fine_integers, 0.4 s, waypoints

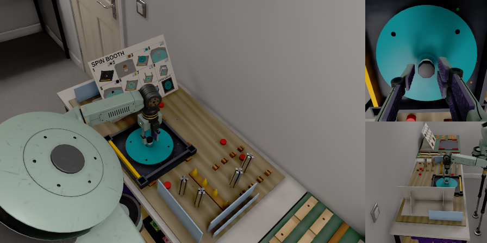R 540 291 84, 0 0 -100, 100 -3 0, 40. Base. Camera 108 -318 1023, 48 47 -74, 77 -63 9
54022,29088,8414,-22488,-21877,-13,3979,0,0,0

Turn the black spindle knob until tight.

54024,29046,8358,-22545,-21819,-5,1887,13,-44,0
